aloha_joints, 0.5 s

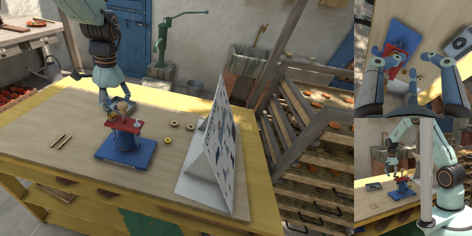R joints -9 29 97 -1 50 10, 510 78 189, 0 0 -100, 100 -1 0, 37, tips 0 -26 146, 23 14 146, -24 14 147. Torso joints 314. Base. Camera 85 -206 547, 77 10 -63, 21 -97 11
[-0.150, 0.500, 1.688, -0.017, 0.875, 0.171, 0.26, 0.000, -0.026, 0.146, 0.023, 0.014, 0.146, -0.024, 0.014, 0.147, 0.314, 0.000, 0.000, 0.000]

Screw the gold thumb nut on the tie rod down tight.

[-0.090, 0.470, 1.742, -0.012, 0.850, 0.099, 0.28, 0.000, -0.028, 0.147, 0.023, 0.013, 0.146, -0.024, 0.014, 0.147, 0.314, 0.000, 0.000, -0.001]
